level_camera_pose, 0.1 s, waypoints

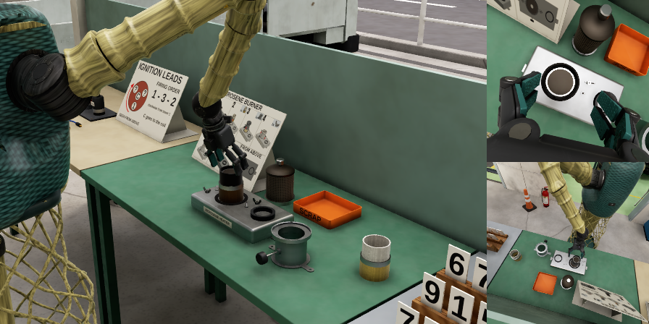R -47 732 1792, 27 93 25, 72 -2 -70, 96. Base. Camera 909, 0 37 93, 100 0 0
R488683698527593525572498430096 B500500500

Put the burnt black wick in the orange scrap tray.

R490693706527592528570500429096
